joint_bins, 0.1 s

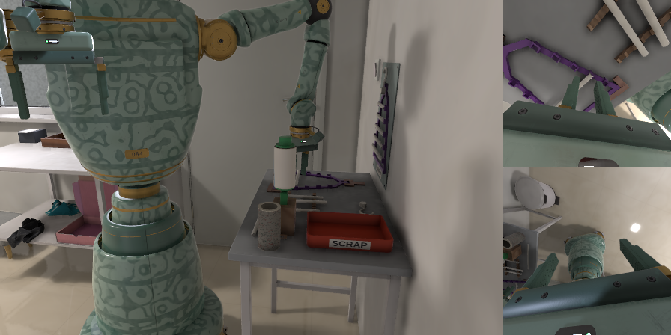R joints 119 34 -95 116 -109 107 -133, 427 -112 339, 0 0 -100, 0 -100 0, 110. L joints 4 111 -79 126 17 -16 -95, 118 497 62, -1 -1 -100, 0 -100 1, 26. Torso joints 252. Base. Camera 1089 -22 416, -90 33 -30, 35 94 -1

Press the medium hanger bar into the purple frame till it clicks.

127 128 128 128 128 128 128 255 123 126 141 130 151 120 138 61 129 128 128 128
